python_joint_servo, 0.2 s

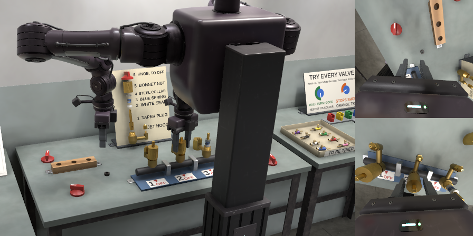R joints 99 -5 -130 116 -49 -9 5, 263 4 109, 0 0 -100, 33 -94 0, 48. L joints 97 75 -124 131 -68 -17 -150, 301 284 156, 0 0 -100, 93 -38 0, 32. Torso joints 848. Base. Camera -1121 741 896, 82 -42 -40, -43 -90 6
right.servo_j([1.721, -0.081, -2.272, 2.027, -0.859, -0.154, 0.089])
right.gripper.move(0.048)
left.servo_j([1.685, 1.316, -2.163, 2.295, -1.178, -0.290, -2.617])
left.gripper.move(0.032)
torso.move(0.848)
base.move(0.000, 0.000, 0.000)

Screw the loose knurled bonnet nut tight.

right.servo_j([1.742, -0.090, -2.279, 2.034, -0.843, -0.142, -0.371])
left.servo_j([1.690, 1.318, -2.160, 2.299, -1.185, -0.286, -2.613])
torso.move(0.846)
